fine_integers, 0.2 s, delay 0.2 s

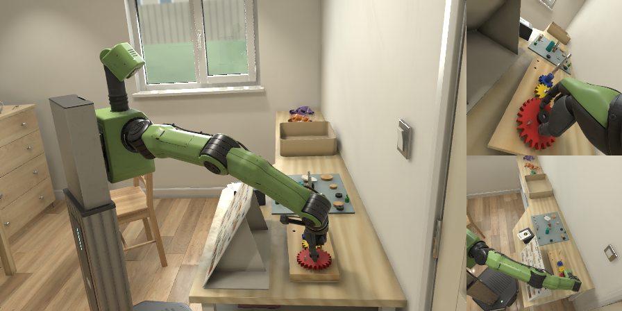R 356 -630 65, 0 0 -100, 77 64 0, 17, tips 8 25 125, 23 70 126, 7 44 72, -10 41 64. Base. Camera -390 -1362 737, 52 79 -32, 82 -57 -6
35590,-63042,6452,13369,28371,-27,1710,788,2514,12480,2277,7011,12635,679,4438,7199,-997,4053,6427,0,0,0

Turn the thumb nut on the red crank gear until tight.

35580,-63066,6442,13379,28367,-16,0,703,4401,12432,2644,5107,12333,677,4434,7205,-995,4050,6378,-17,1,-5
